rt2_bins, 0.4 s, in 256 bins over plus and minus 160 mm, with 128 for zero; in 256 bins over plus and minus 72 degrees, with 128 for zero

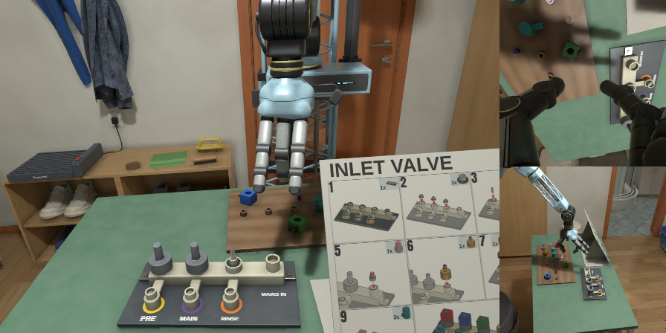R 728 -57 178, 6 -1 -100, 99 -15 6, 50, tips 0 -38 176, 30 125 157, 0 35 178, -30 122 160. Base. Camera 1335 -63 458, -90 -10 -42, -9 99 -6

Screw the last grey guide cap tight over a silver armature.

0 80 186 119 128 128 147 173 128 128 128 128 128 128 128 128 128 128 128 128 128 128 128
